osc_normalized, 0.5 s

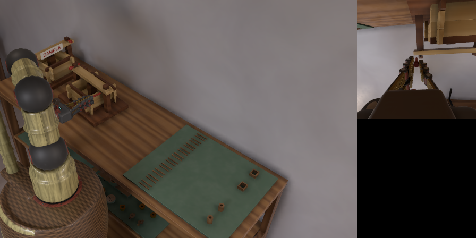R 465 334 976, 100 -9 0, 9 100 1, 15. Base. Camera -433 -887 2161, 60 45 -66, 63 -77 5

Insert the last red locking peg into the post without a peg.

[0.057, 0.091, 0.010, 0.000, -0.007, 0.013, 0.86, 0.000, 0.000, 0.000]
